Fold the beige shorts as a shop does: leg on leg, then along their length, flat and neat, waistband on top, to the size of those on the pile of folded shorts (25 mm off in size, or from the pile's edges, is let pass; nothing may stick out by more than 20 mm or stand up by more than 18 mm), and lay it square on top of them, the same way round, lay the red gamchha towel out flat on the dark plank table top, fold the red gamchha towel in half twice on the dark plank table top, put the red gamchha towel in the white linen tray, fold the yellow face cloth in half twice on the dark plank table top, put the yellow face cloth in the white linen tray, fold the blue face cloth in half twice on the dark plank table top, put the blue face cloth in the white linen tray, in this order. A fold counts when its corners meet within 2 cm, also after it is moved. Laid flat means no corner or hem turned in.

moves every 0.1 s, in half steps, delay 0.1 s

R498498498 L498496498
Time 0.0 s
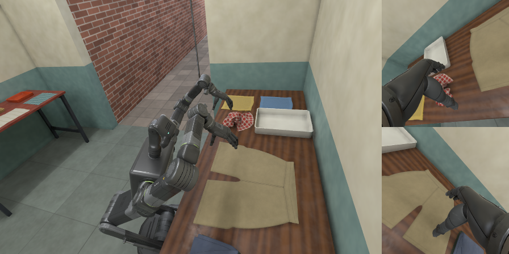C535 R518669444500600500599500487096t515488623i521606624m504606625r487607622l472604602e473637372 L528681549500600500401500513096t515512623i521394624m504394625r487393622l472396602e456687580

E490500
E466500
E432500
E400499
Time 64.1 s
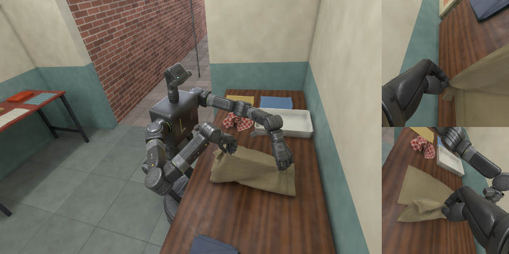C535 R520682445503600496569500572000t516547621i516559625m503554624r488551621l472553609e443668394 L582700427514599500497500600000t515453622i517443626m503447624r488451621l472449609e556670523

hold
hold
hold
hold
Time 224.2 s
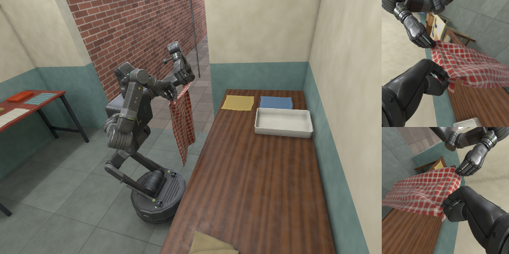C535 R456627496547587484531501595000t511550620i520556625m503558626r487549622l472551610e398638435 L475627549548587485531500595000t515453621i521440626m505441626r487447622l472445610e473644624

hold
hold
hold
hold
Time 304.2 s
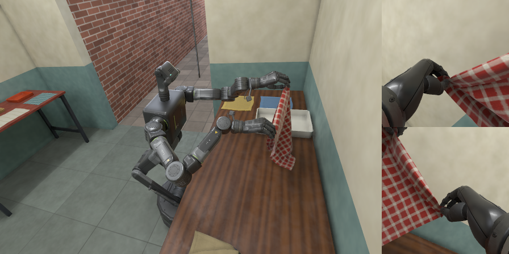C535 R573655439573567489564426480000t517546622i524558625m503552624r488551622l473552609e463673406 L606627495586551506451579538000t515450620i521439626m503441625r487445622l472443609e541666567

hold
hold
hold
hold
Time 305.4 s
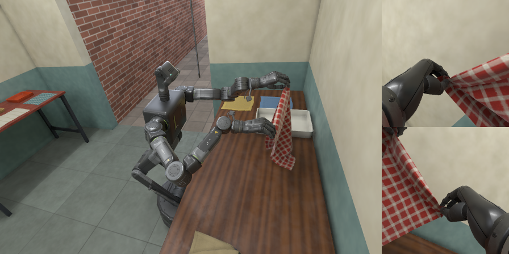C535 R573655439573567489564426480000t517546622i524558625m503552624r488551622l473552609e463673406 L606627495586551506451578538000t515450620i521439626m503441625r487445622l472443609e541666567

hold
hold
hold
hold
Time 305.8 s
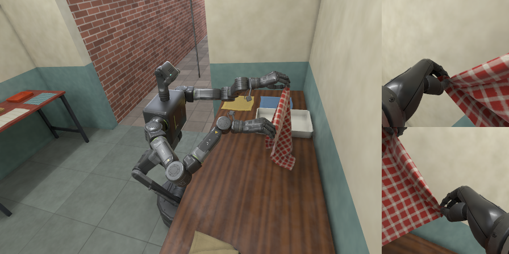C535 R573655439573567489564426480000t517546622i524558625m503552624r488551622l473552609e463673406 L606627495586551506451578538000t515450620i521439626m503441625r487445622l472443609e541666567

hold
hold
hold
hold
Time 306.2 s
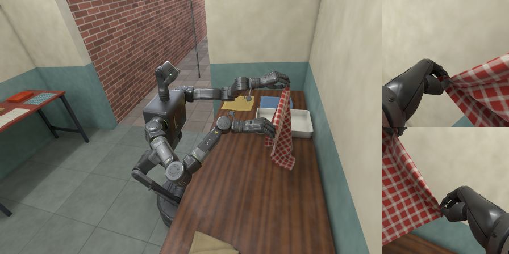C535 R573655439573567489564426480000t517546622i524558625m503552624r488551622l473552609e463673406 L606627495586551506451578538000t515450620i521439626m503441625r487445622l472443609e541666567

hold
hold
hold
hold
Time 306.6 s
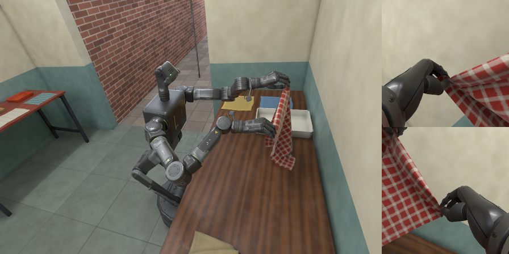C535 R573655439573567489564426480000t517546622i524558625m503552624r488551622l473552609e463673406 L606627495586551506451578538000t515450620i521439626m503441625r487445622l472443609e541666567

hold
hold
hold
hold
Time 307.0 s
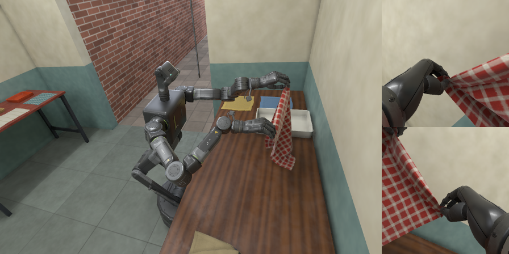C535 R573655439573567489564426480000t517546622i524558625m503552624r488551622l473552609e463673406 L606627495586551506451578538000t515450620i521439626m503441625r487445622l472443609e541666567

hold
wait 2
R498482501497502499500 L497492505498500501500
R497464499495504497500 L496486508497502503500
R496442499492504496500 L492476509495506504500
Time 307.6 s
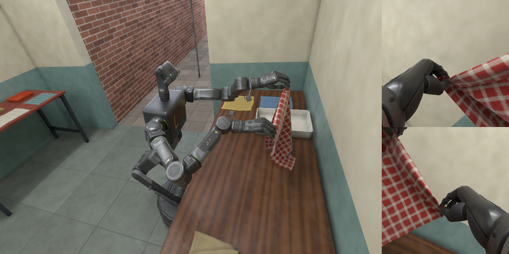C535 R573654439574567489564426480000t517546622i524558625m503552624r488551622l473552609e463672406 L606627495586551506451579537000t515450620i521439626m503441625r487445622l472443609e541665567

R496430499490504495500 L489472512493508504500
R495422497488506496500 L484470514491508505500
R496424499488506496500 L480474515491508505500
R496424501488506496500e518458511 L478478516493508504500
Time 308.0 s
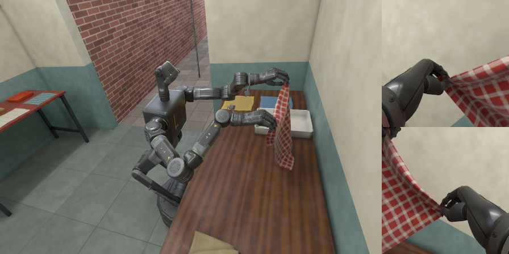C535 R573642437575564482562423483000t517546622i524558625m503552624r488551622l473552609e466667407 L604623497584554500450579536000t515450620i521439626m503441625r487445622l472443609e541664568

R498428501489504497500e513460508 L477480518493506504500
R496430501489504499500e514458510 L473484520493506504500
R496434506490502501500 L469486521493506504500
R485430511490502501500 L461490523493506504500
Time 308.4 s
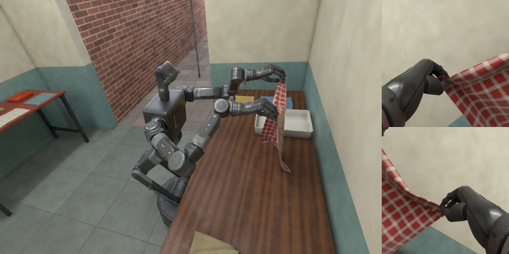C535 R572628437575561475560421487000t517546622i524558625m503552624r488551622l473552609e469659409 L599619499582556493449579535000t515450620i521439626m503441625r487445622l472443609e541663570

R474428517490502501500 L454490528492504507500
R459428524490500501500 L443492532492504507500e503502520
R450436527491500503500 L437492533494504506500e503500520
R444450529492500503500 L435494532496504506500e502502518
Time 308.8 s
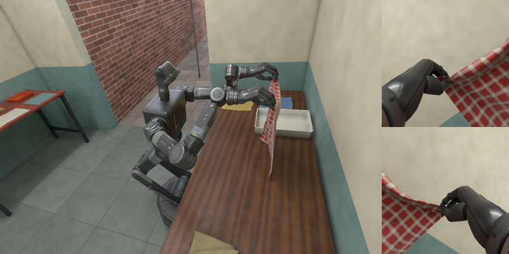C535 R568615439574560470561421492000t517546622i524558625m503552624r488551622l473552609e470651411 L591618504580559487447578532000t515450620i521439626m503441625r487445622l472443609e542664573

R442464528494502502500 L434496530e502502512
R443482525 L434498528e501500510
R442492523 L435500526e501498508
R441498524 L433498526500500500500
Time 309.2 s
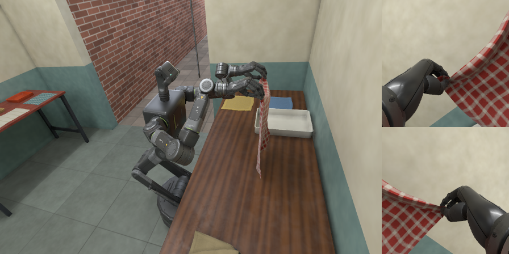C535 R557608444573560467562422494000t517546622i524558625m503552624r488551622l473552609e468645411 L578618509578560485446578532000t515450620i521439626m503441625r487445622l472443609e542665576

R435500526 L433500526
R433502526 L433502526
R431500527e475488489 L431504527
R427504528 L429504528
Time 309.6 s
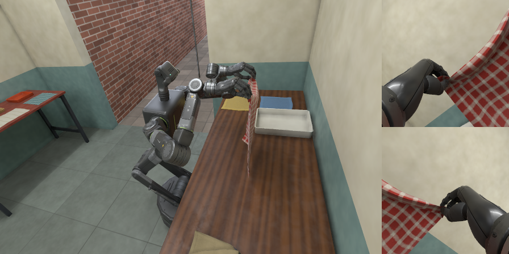C535 R545608448573560467561421494000t517546622i524558625m503552624r488551622l473552609e464644409 L565618514578560484446578532000t515450620i521439626m503441625r487445622l472443609e542664577

R425506527 L430504525e500478500
R434506524 L439504520e501454527
R451506518 L455504517e497432556
R475504513 L475502513e497446549
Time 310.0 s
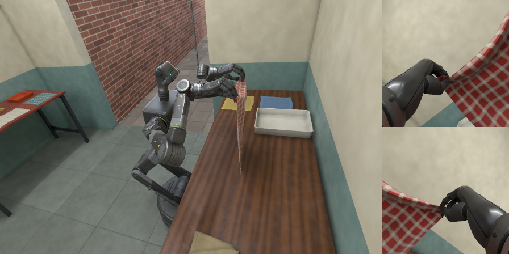C535 R531609453573560467561421494000t517546622i524558625m503552624r488551622l473552609e460642407 L552619518578560484446578532000t515450620i521439626m503441625r487445622l472443609e542659578

R490500508 Le497474524
hold
hold
hold
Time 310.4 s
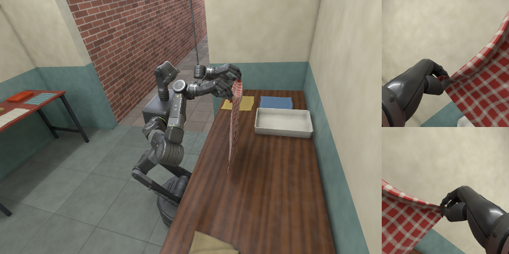C535 R528610454573560467562421494000t517546622i524558625m503552624r488551622l473552609e459641407 L549620520578560485446578532000t515450620i521439626m503441625r487445622l472443609e542652585

L499498503
hold
hold
hold
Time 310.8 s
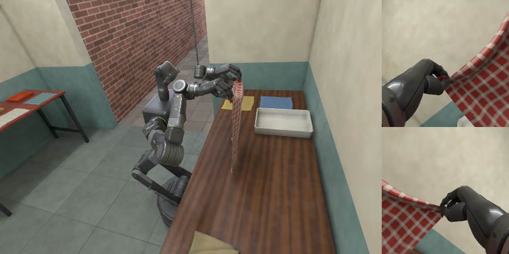C535 R528610454573560467562422494000t517546622i524558625m503552624r488551622l473552609e459641407 L549620519578561485446578532000t515450620i521439626m503441625r487445622l472443609e542652585

hold
hold
hold
hold
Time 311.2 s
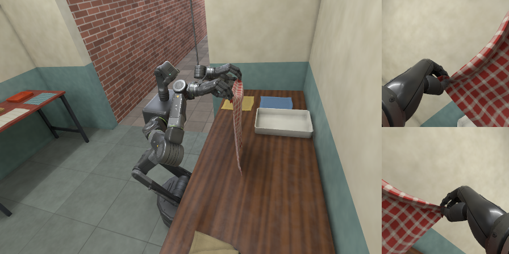C535 R528610454573560467562422494000t517546622i524558625m503552624r488551622l473552609e459641407 L549620519578561485446578532000t515450620i521439626m503441625r487445622l472443609e542652585

hold
hold
hold
hold
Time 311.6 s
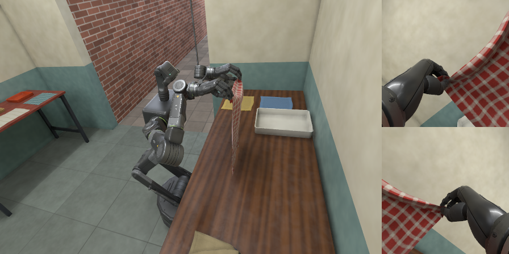C535 R528610454573560467562422494000t517546622i524558625m503552624r488551622l473552609e459641407 L549620519578561485446578532000t515450620i521439626m503441625r487445622l472443609e542652585

hold
hold
hold
hold
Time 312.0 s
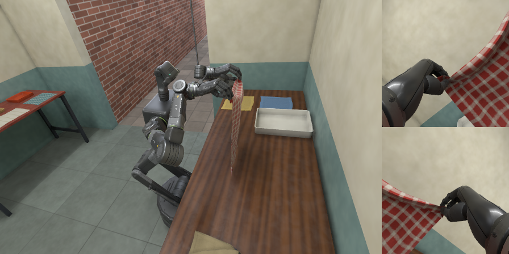C535 R528610454573560467562422494000t517546622i524558625m503552624r488551622l473552609e459641407 L549620519578561485446578532000t515450620i521439626m503441625r487445622l472443609e542652585

hold
hold
hold
hold
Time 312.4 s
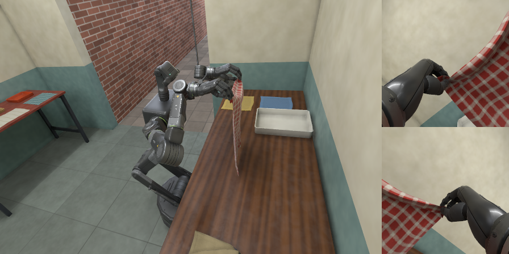C535 R528610454573560467562422494000t517546622i524558625m503552624r488551622l473552609e459641407 L549620519578561485446578532000t515450620i521439626m503441625r487445622l472443609e542652585

hold
hold
hold
hold
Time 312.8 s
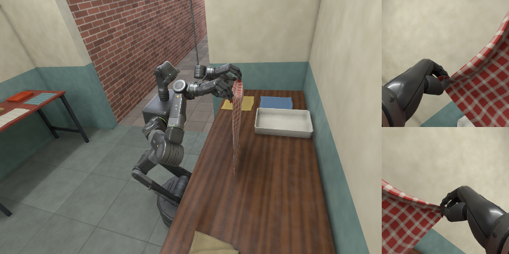C535 R528610454573560467562422494000t517546622i524558625m503552624r488551622l473552609e459641407 L549620519578561485446578532000t515450620i521439626m503441625r487445622l472443609e542652585

hold
hold
hold
hold
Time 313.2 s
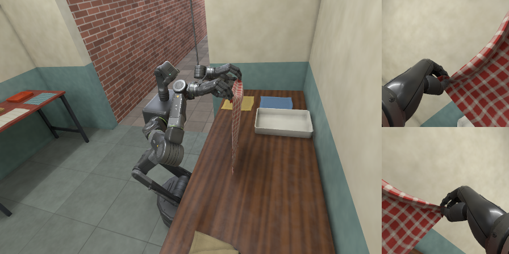C535 R528610454573560467562422494000t517546622i524558625m503552624r488551622l473552609e459641407 L549620519578561485446578532000t515450620i521439626m503441625r487445622l472443609e542652585

hold
hold
hold
R590496472 L590496474498502501500
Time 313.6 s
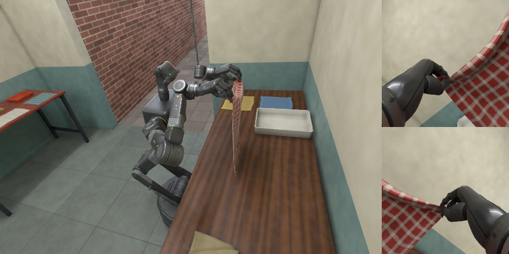C535 R528610454573560467562422494000t517546622i524558625m503552624r488551622l473552609e459641407 L549620519578561485446578532000t515450620i521439626m503441625r487445622l472443609e542652585

R681496442500498500500 L680496446
R732504425e572530533 L735504434e504544505
R728504426498500501500e576514546 L731504434e502520480
R697500434e577502554 L699500440e500502462
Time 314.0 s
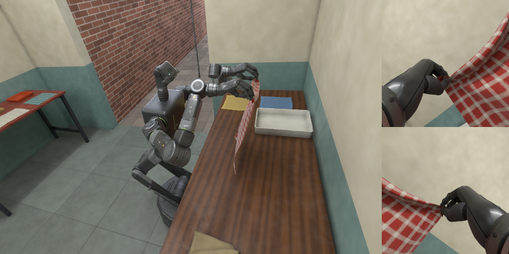C535 R555610446573561468563422494000t517546622i524558625m503552624r488551622l473552609e467646410 L576620511577561484445577532000t515450620i521439626m503441625r487445622l472443609e542659586

R662496448e573496560 L662496448e498492448
R639492454 L639492456e494480439
R613494465 L613496465e492478439
R563498481 L563498481e493488466
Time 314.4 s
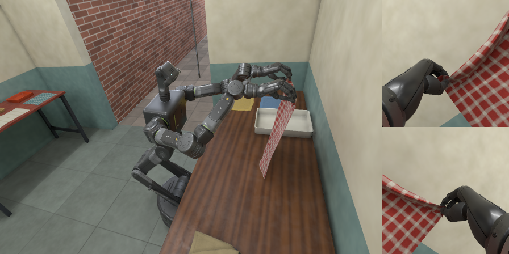C535 R590610434572561467563423495000t517546622i524558625m503552624r488551622l473552609e482644422 L612620500577562484445577532000t515450620i521439626m503441625r487445622l472443609e542657576

R503510501 L502510499
R443536519 L441536520
R408580528 L409580530
R401642531 L403642532499500498500e501618578
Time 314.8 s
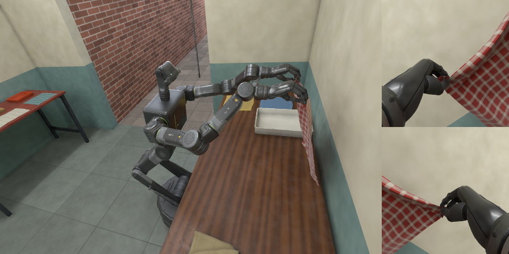C535 R595613432573560467562422495000t517546622i524558625m503552624r488551622l473552609e483646423 L616623499578561483446578532000t515450620i521439626m503441625r487445622l472443609e542658575

R409692530 L411692530e487638580
R415698530 L413700529e474634574
R410664532 L407666531e468610563
R406622533 L405622532
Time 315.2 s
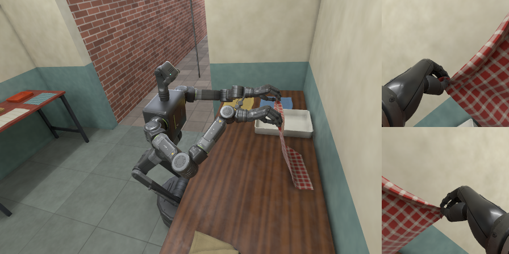C535 R576645438573560467562422495000t517546622i524558625m503552624r488551622l473552609e469667409 L598656505578560483447579532000t515450620i521439626m503441625r487445622l472443609e540683591

R411594530 L413592529
R434566524 L434566522
R466536513 L466538511
Re495496497
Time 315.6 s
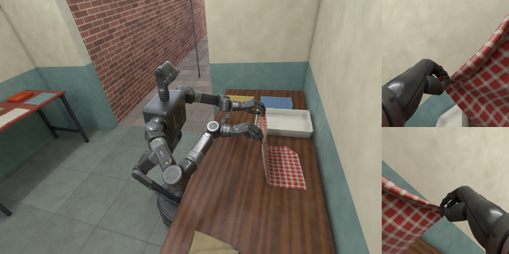C535 R560666444573560467562421495000t517546622i524558625m503552624r488551622l473552609e458678404 L581676510578560483447579532000t515450620i521439626m503441625r487445622l472443609e534697599

hold
hold
R496498501
hold
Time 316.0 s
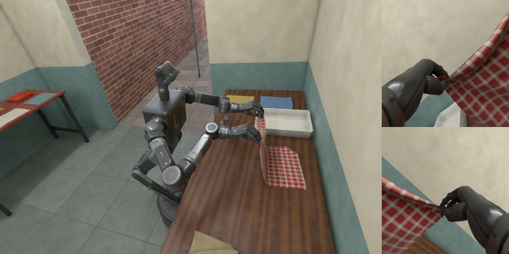C535 R559667444573560467562422495000t517546622i524558625m503552624r488551622l473552609e457678404 L580678510578560483446578532000t515450620i521439626m503441625r487445622l472443609e533698600

hold
L498496501
hold
hold
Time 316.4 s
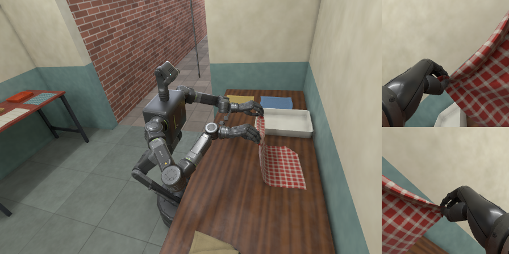C535 R559667444573560467562422495000t517546622i524558625m503552624r488551622l473552609e457678404 L580677510578560483446578532000t515450620i521439626m503441625r487445622l472443609e533698599

hold
hold
hold
hold
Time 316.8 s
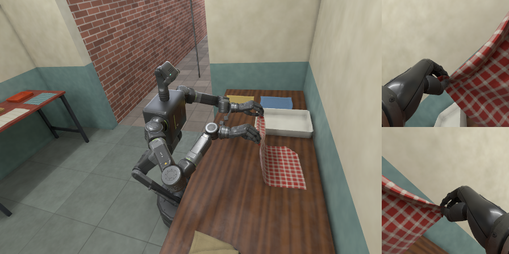C535 R559668444573560467562422495000t517546622i524558625m503552624r488551622l473552609e457678404 L580677510578560483446578532000t515450620i521439626m503441625r487445622l472443609e533698599

hold
hold
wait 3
R499482503 L499482503
R499464503499498498500 L499464503501500497500
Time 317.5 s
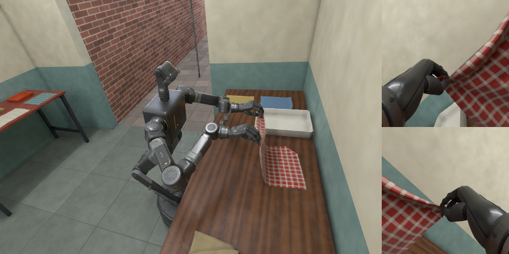C535 R559667444573560467562422495000t517546622i524558625m503552624r488551622l473552609e457678404 L580677510578560483446578532000t515450620i521439626m503441625r487445622l472443609e533698599

R498440501497498497500 L496442501e516466492
R498428501497498497500 L496430501501502497500
R498418501497500497500 L496418501501502496500
R499418503497498497500 L499420503501502496500
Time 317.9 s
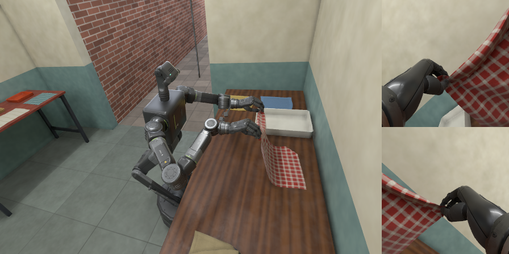C535 R559658444574559467561421496000t517546622i524558625m503552624r488551622l473552609e458674404 L580668510579559483448579532000t515450620i521439626m503441625r487445622l472443609e536693598

R497420503 L499420503501502496500
R496420501497498497500e514460504 L499422503e516452486
R497424503e514458504 L496424501501500497500e515450487
R498422501 L497422503501500497500
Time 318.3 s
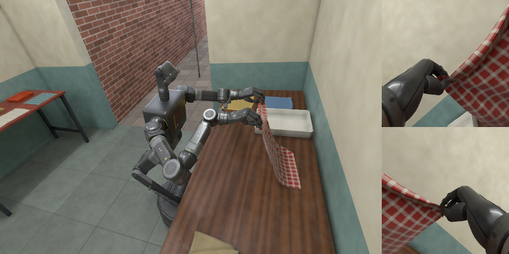C535 R559643444575557467560420498000t517546622i524558625m503552624r488551622l473552609e461667405 L580653510580557483450580534000t515450620i521439626m503441625r487445622l472443609e539684595

R499424503499500498500 L499424503
R496426501 L497426503499500498500
R493422504499500498500 L493422504499500498500
R485420505 L485420505
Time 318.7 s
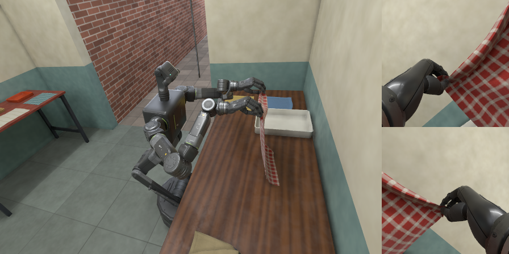C535 R559628444576556467559420499000t517546622i524558625m503552624r488551622l473552609e464659406 L580638510581557483451580534000t515450620i521439626m503441625r487445622l472443609e541675591

R473416509e505450509 L473418509e506442485
R462420513 L463420515e503438491
R453436516 L454436520e501454491
R449458517 L449458519e500468494
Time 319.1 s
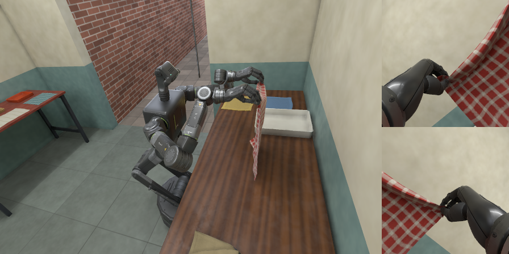C535 R555613445576556467559419499000t517546622i524558625m503552624r488551622l473552609e466650408 L576623511581556483451580534000t515450620i521439626m503441625r487445622l472443609e542664588

R445478518 L446480520
R439492518 L440490522
R430496523 L430496525
R424498525 L425498527
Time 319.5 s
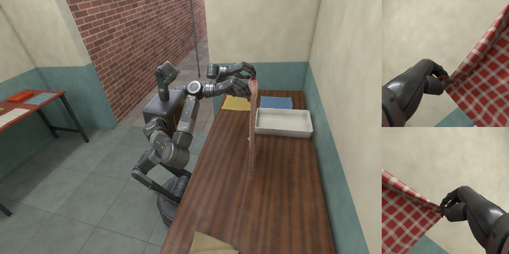C535 R544607448576556467559419499000t517546622i524558625m503552624r488551622l473552609e463646408 L566617515581556483451580534000t515450620i521439626m503441625r487445622l472443609e542659587

R432498523 L432498525
R447498518 L449498519
R472498511 L472500509
R489498506 L489500506
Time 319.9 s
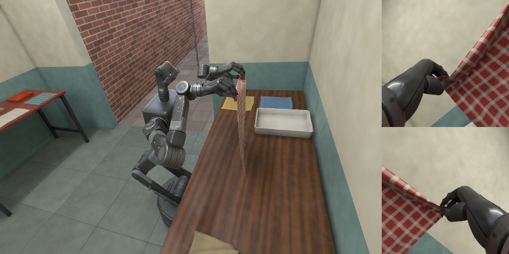C535 R531607452576555466559419499000t517546622i524558625m503552624r488551622l473552609e460645406 L553617519581556483452581534000t515450620i521439626m503441625r487445622l472443609e542656586

hold
hold
hold
hold
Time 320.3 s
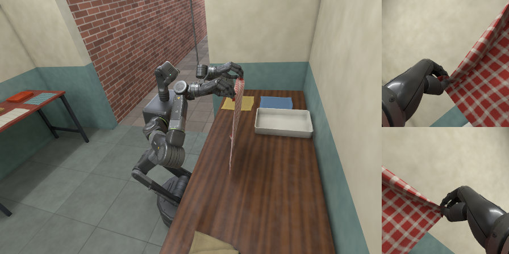C535 R530607452576556467559419499000t517546622i524558625m503552624r488551622l473552609e459644406 L552618520581556483451580534000t515450620i521439626m503441625r487445622l472443609e542656585

hold
hold
hold
hold
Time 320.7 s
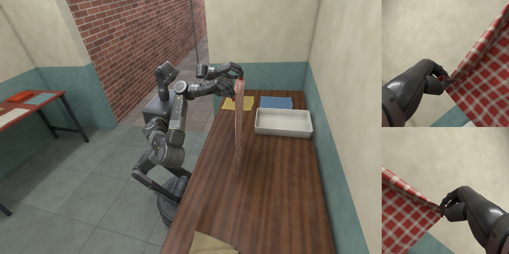C535 R530607452576556467559419499000t517546622i524558625m503552624r488551622l473552609e459644406 L552618520581556483451580534000t515450620i521439626m503441625r487445622l472443609e542655585

hold
hold
hold
hold
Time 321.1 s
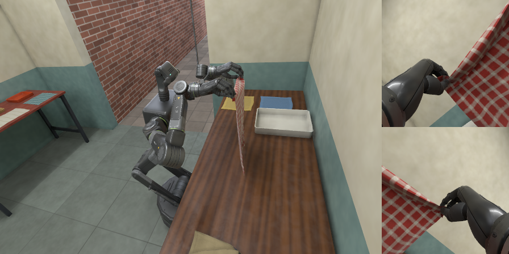C535 R530607452576556467559419499000t517546622i524558625m503552624r488551622l473552609e459644406 L552618520581556483451580534000t515450620i521439626m503441625r487445622l472443609e542655585

hold
hold
hold
hold
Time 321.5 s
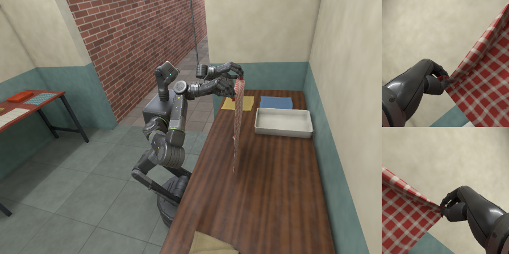C535 R530607452576556467559419499000t517546622i524558625m503552624r488551622l473552609e459644406 L552618520581556483451580534000t515450620i521439626m503441625r487445622l472443609e542655585

hold
hold
hold
hold
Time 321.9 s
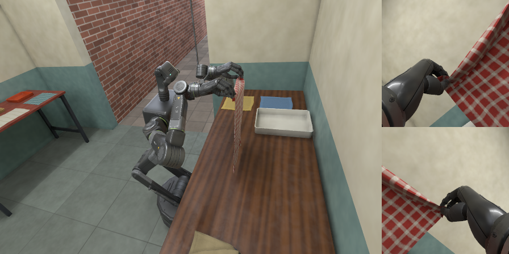C535 R530607452576556467559419499000t517546622i524558625m503552624r488551622l473552609e459644406 L552618520581556483451580534000t515450620i521439626m503441625r487445622l472443609e542655585

hold
hold
hold
hold
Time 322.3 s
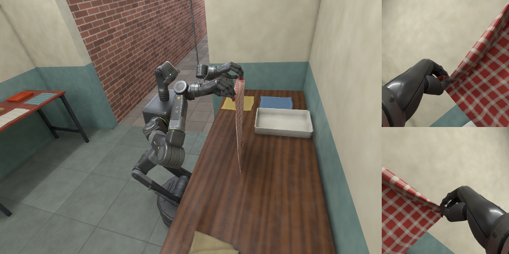C535 R530607452576556467559419499000t517546622i524558625m503552624r488551622l473552609e459644406 L552618520581556483451580534000t515450620i521439626m503441625r487445622l472443609e542655585

hold
hold
hold
hold
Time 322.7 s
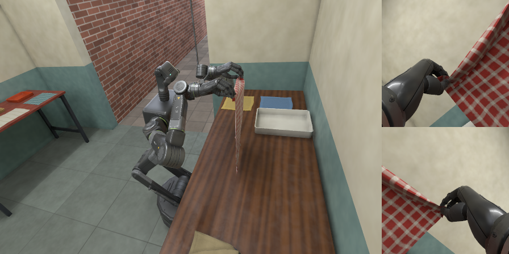C535 R530607452576556467559419499000t517546622i524558625m503552624r488551622l473552609e459644406 L552618520581556483451580534000t515450620i521439626m503441625r487445622l472443609e542655585

hold
hold
hold
hold
